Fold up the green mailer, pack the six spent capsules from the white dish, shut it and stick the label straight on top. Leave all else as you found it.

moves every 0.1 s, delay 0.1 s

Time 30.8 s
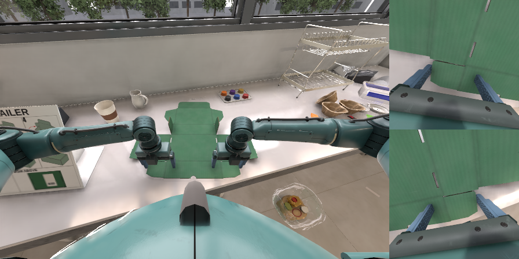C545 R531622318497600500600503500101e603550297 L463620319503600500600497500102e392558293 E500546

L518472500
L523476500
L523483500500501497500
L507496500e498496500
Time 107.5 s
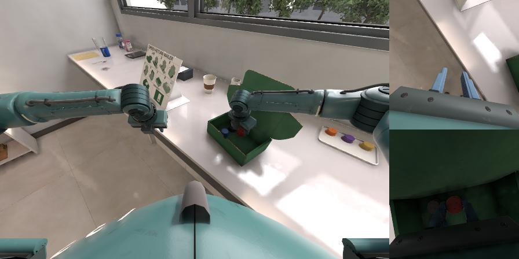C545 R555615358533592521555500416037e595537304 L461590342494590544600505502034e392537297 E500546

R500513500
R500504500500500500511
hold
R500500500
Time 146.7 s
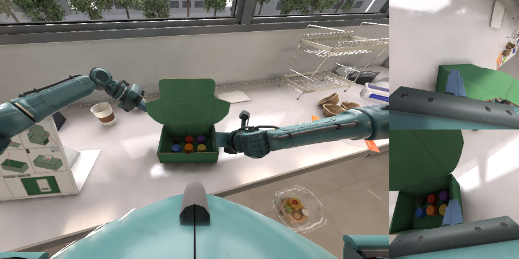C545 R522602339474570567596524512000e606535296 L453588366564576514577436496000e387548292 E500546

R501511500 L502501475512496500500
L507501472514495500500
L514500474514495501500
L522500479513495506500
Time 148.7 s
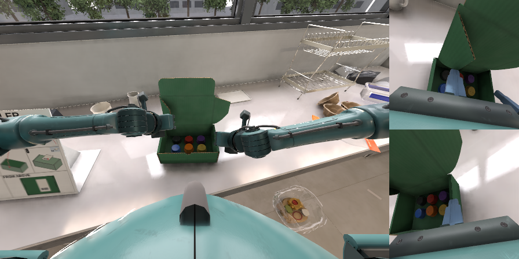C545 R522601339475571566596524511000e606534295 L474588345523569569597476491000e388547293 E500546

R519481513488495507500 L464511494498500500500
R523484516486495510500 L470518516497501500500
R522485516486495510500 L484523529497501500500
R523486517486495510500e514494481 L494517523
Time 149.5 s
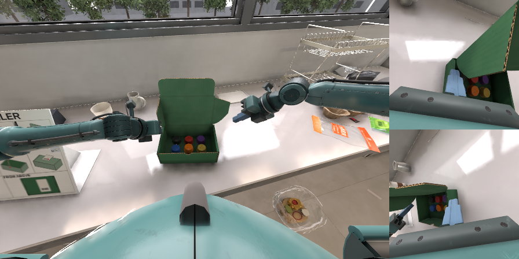C545 R539587352449580532586551510000e619527281 L461597349523571566597476491000e380548283 E500546

R505492529486493510500
R494498532489495508500
R483503532493497505500
R474510521497499502500
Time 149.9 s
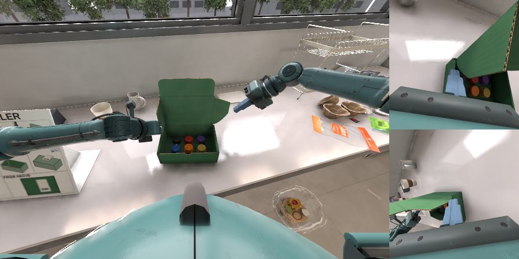C545 R540585365437576513577563507000e612532290 L461597349523571566597476492000e380548283 E500546

R469515507e481505517
R477512499e491501507
R490505498e498499501
Re500499500
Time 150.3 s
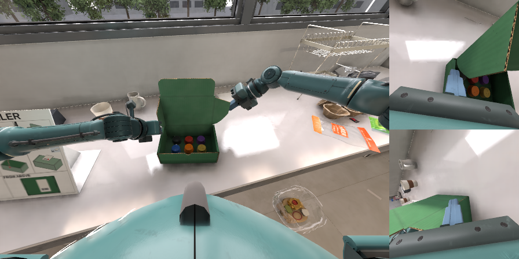C545 R530590368436576512577564506000e604534298 L461597349523571566597476491000e380548283 E500546

R501500500
hold
L500501500
L500507503
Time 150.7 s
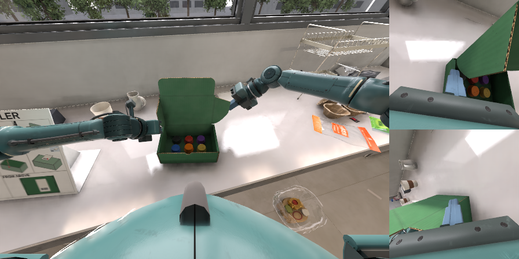C545 R530589368436576512577564506000e604533298 L461596349523571566597476491000e380548283 E500546

L499515507
R500501495 L499517506
R499501488 L500513503e502502502
R499501480505501500500 L498513501
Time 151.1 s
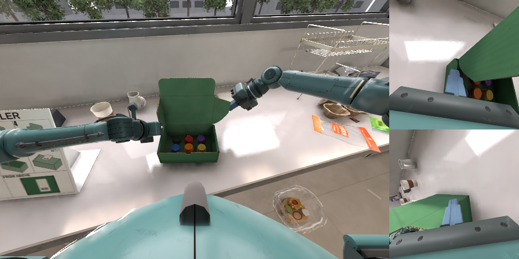C545 R529589367436576512577564506000e604534297 L462600351524570567597476491000e381550284 E500546

R500502475511503501500 L498513501
R496502472514504500500
R489501474514505499500
R482500480512505496500e501476495
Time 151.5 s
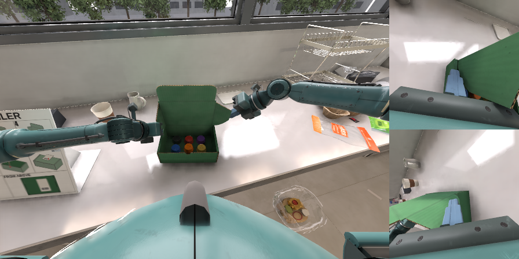C545 R528590356437573527577562513000e613532289 L461600351524569568596476490000e380550284 E500546

R478501485510505493500
R476501489509505490500
R475502494510505488500e480491518
R474501500512506487500e479506522
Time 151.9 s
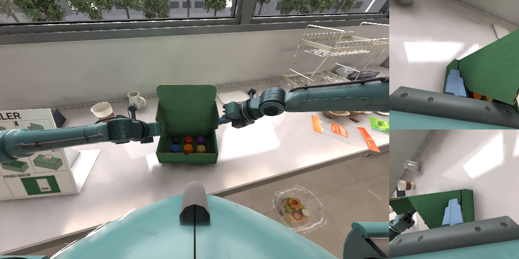C545 R520590350448574543585550516000e610521290 L461600351524569568597476490000e380550284 E500546

R475501507512507488500e474509525
R474500512512507488500e465506528
R478501518513507488500e460503527
R483500523511506490500e465500521
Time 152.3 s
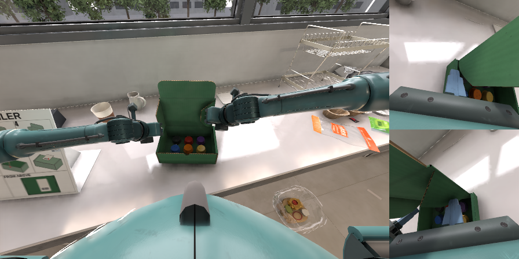C545 R510590352467572561594532514000e600523300 L461600352524569568597476491000e380550284 E500546

R490500527507504494500e477500513
R496500525e489501506
R499501515500500500500
R501501498
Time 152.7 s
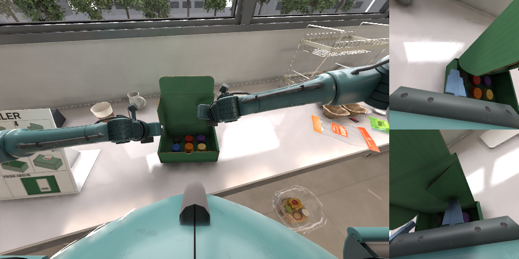C545 R507589361474569568596524512000e589523306 L462600352524569568596475490000e380550284 E500546

R504502474
R506502456e514499493
R507502449e513500493 L498513500497499502500
R505496457500498497540e507494495
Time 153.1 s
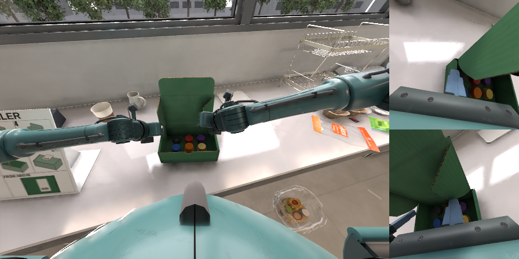C545 R509589348474569568596524513000e592524304 L462600352524569568596475490000e380550284 E500546

R500483476498493492540e500478495
R495470494497489488540e494463493
R492464501497487486540
R491463502497487486540
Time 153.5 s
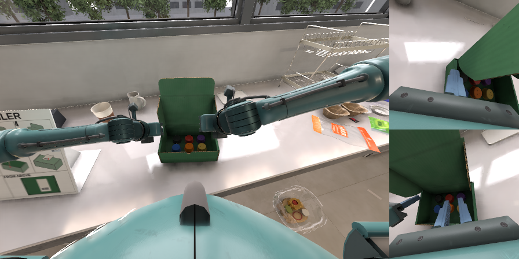C545 R509581338475573564596512524025e593515302 L462600352524569568597476491000e381550285 E500546

R491463503497487486533
R492463503497486486500
R493463504497486486500e489473490
R494464506497487486500e488476492
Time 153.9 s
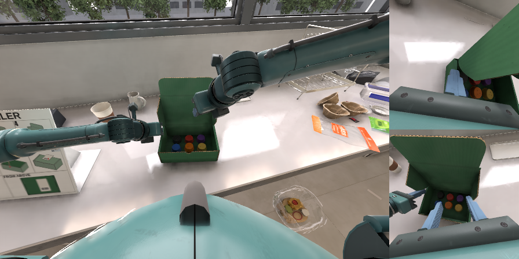C545 R505564339479580556590494542061e589501297 L462600352524569568597476491000e381550285 E500546

R494465508497487486500e487481494
R494465511497487486500
R495465514498486486500
R495468518498486486500
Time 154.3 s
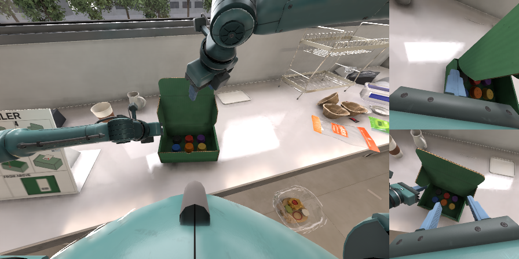C545 R503549342486586549578479559062e584493295 L462600352524569568597476491000e381550285 E500546

R496472525497486486500
R496480530497487486500
R497488535498487486500e472501509
R497495541498488488500e470505511
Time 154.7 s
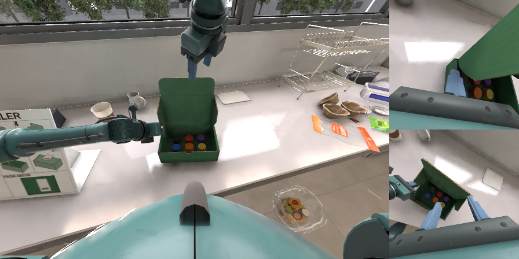C545 R501538352494590544559468574062e575491297 L462600352524569568597476491000e381550285 E500546

R497501548499492492500e471511514
R498512548e475517515
R499529539e484520514
R499535525
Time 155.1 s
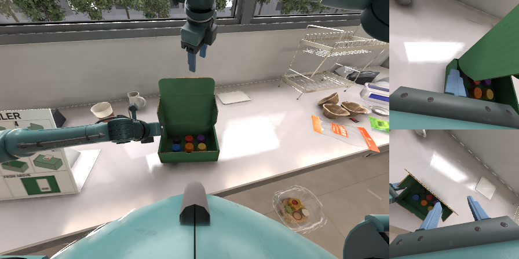C545 R500540370498591542548464580062e563495303 L462600352524569568597476491000e381550285 E500546

R500523513501500500500
hold
hold
hold
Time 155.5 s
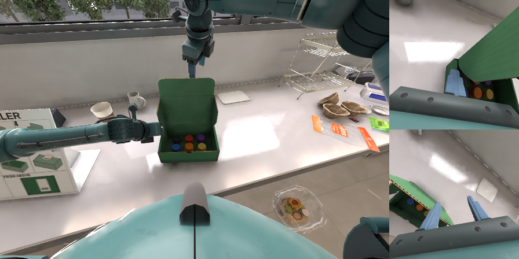C545 R500548375498591542548464580062e561501306 L462600352524569568597476491000e381550284 E500546

hold
hold
R499502503
hold
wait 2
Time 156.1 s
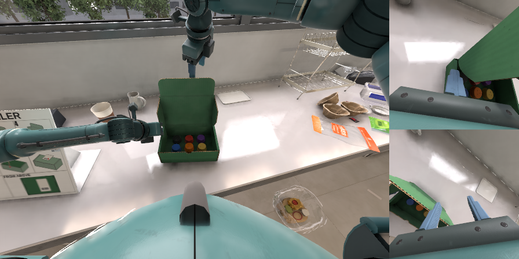C545 R500548375498591542548464580062e561501306 L462600352524569568597476491000e381550285 E500546

R500501489500499499500
R501501476499499499500
R501502471498499500500
R501506472495500500500
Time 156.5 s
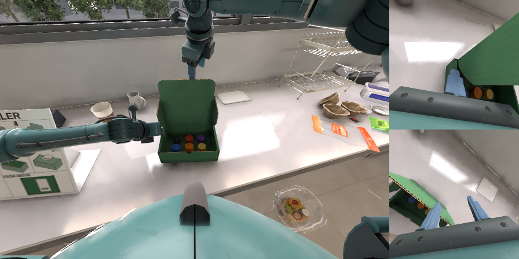C545 R500548370499591542547463580062e564499305 L462600352524569568597476491000e381550284 E500546

R501511475491500500500e506498498
R500515479487500499500
R500520483485500499500
R500525485485500499500
